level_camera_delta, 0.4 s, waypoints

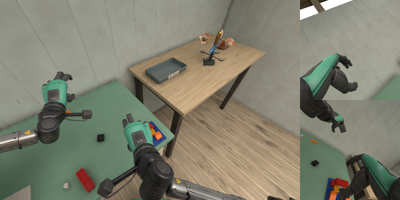R -66 428 227, -16 88 44, -32 -47 82, 96, tips 15 -12 123, 24 105 124, 6 106 125, -10 40 66, -21 39 59. L -327 355 406, -21 57 79, 15 82 -55, 54, tips 15 -12 124, 23 -81 125, 6 -81 125, -10 -40 66, -21 -39 60. Base. Head 0 43. Camera 622, 0 73 68, 100 0 0

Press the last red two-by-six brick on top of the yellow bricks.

R379562436473471486500t500500500i500500500m500500500r500500500l500500500 L500501500500500500500t500500500i500500501m500499500r500500499l500500500 B500500500 E499499
